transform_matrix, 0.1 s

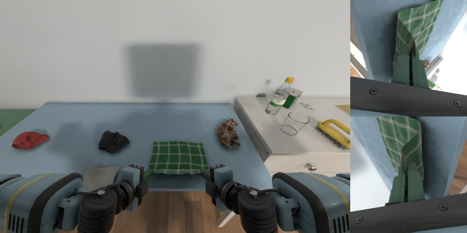R 426 -105 872, 72 34 -60, -62 -7 -78, 2. L 426 95 872, 72 -34 -61, 62 -7 78, 2. Base. Head 0 40. Camera 190 0 1340, 77 0 -64, 0 -100 0
right matrix: 0.307 -0.622 0.721 0.426 -0.938 -0.069 0.339 -0.105 -0.161 -0.780 -0.605 0.872; gripper: 0.002
left matrix: 0.307 0.624 0.718 0.426 0.937 -0.066 -0.343 0.095 -0.167 0.779 -0.605 0.872; gripper: 0.002
base: 0.000 0.000 0.000
head: 0.001 0.698

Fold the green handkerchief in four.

right matrix: 0.290 -0.694 0.659 0.438 -0.938 -0.069 0.339 -0.105 -0.190 -0.717 -0.671 0.878; gripper: 0.000
left matrix: 0.290 0.696 0.657 0.437 0.937 -0.066 -0.343 0.095 -0.195 0.715 -0.671 0.879; gripper: 0.000
